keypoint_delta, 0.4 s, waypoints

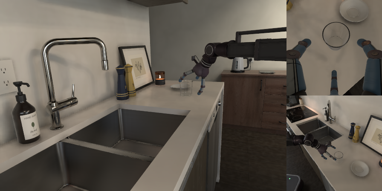R 277 229 1132, -29 77 56, 95 32 6, 131, tips 0 -74 147, 64 37 147, -64 37 147. Camera 1232, -1 25 97, 100 5 0

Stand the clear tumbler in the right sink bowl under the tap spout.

R469512571513532480519512464t500502500i500500500m500500500
